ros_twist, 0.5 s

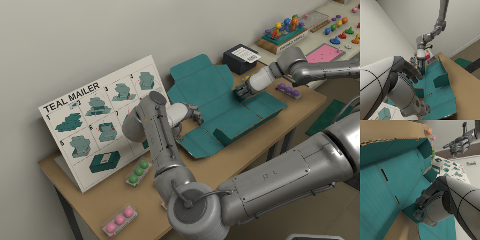R 638 -88 60, 65 1 -76, -2 100 0, 0, tips 17 42 134, 25 56 135, 6 56 135, -12 55 131. L 571 269 141, 4 -43 -90, -8 90 -44, 61, tips 12 -13 134, 24 -89 136, 6 -90 136, -11 -90 131. Base. Camera -4 819 916, 55 -49 -68, -66 -75 0

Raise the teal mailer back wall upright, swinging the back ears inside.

right_twist: {linear: {x: -0.021, y: -0.001, z: -0.009}, angular: {x: 0.04, y: -0.10, z: -0.18}}
right_gripper: {position: 0.000}
right_thumb: {thumb_x: -0.001, thumb_y: 0.010, thumb_z: -0.006}
right_index: {index_x: -0.002, index_y: -0.006, index_z: -0.004}
right_middle: {middle_x: 0.000, middle_y: -0.003, middle_z: 0.000}
right_ring: {ring_x: 0.001, ring_y: -0.002, ring_z: -0.002}
left_twist: {linear: {x: -0.001, y: 0.000, z: 0.000}, angular: {x: 0.00, y: 0.00, z: 0.00}}
left_gripper: {position: 0.061}
left_thumb: {thumb_x: 0.000, thumb_y: 0.000, thumb_z: 0.000}
left_index: {index_x: 0.000, index_y: 0.000, index_z: 0.000}
left_middle: {middle_x: 0.000, middle_y: 0.000, middle_z: 0.000}
left_ring: {ring_x: 0.000, ring_y: 0.000, ring_z: 0.000}
cmd_vel: {linear: {x: 0.000, y: 0.000}, angular: {z: 0.000}}
